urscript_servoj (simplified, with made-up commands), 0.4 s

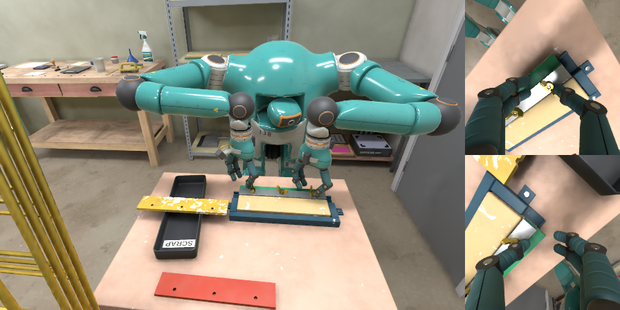R joints 98 60 -74 127 91 -86 -135, 369 -117 50, 0 0 -100, -73 -69 0, 37, tips 0 -29 145, 12 26 147, -12 26 146. L joints 89 48 -61 116 -94 97 129, 401 79 50, -2 0 -100, 73 68 -1, 35, tips 0 26 146, 12 -26 147, -12 -26 147. Torso joints 443. Base. Camera 980 -70 525, -84 -10 -53, -10 99 -4
right: servoj([1.7017, 1.0427, -1.2925, 2.2151, 1.5829, -1.4944, -2.3528])
right: rq_move(180)
right: set_thumb([0.000, -0.029, 0.145])
right: set_index([0.012, 0.026, 0.147])
right: set_middle([-0.012, 0.026, 0.146])
left: servoj([1.5513, 0.8384, -1.0702, 2.0251, -1.6369, 1.6986, 2.2479])
left: rq_move(184)
left: set_thumb([0.000, 0.026, 0.146])
left: set_index([0.012, -0.026, 0.147])
left: set_middle([-0.012, -0.026, 0.147])
set_torso([0.443])
set_base([0.000, 0.000, 0.0000])

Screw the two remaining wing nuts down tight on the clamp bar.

right: servoj([1.7102, 1.0057, -1.2908, 2.2228, 1.5833, -1.5026, -2.3098])
right: rq_move(184)
right: set_thumb([0.000, -0.026, 0.146])
left: servoj([1.5658, 0.8026, -1.0777, 1.9855, -1.6461, 1.7002, 2.2436])
left: rq_move(180)
left: set_thumb([0.000, 0.028, 0.146])
set_base([0.000, 0.000, -0.0001])
